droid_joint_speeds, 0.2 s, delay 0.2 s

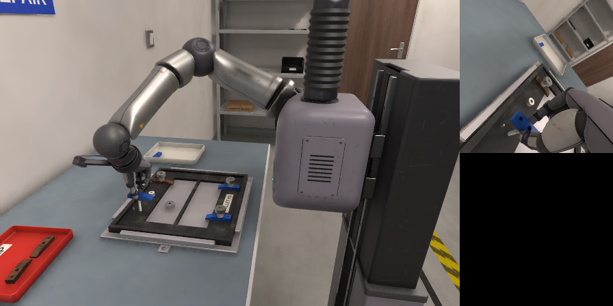R joints 120 6 52 93 110 94 -19, 457 -35 61, 0 0 -100, -2 -100 0, 5, tips 13 26 105, 13 50 106, 6 38 53, -8 36 47. Torso joints 706. Base. Camera 124 589 458, 15 -91 -40, -99 -16 0

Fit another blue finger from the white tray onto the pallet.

[-0.02, -0.02, -0.01, -0.01, -0.01, -0.01, 0.02, 1.00, 0.000, 0.000, 0.000, 0.000, 0.000, 0.000, 0.000, 0.000, 0.000, 0.000, 0.000, 0.000, 0.000, 0.000, 0.000, 0.00]
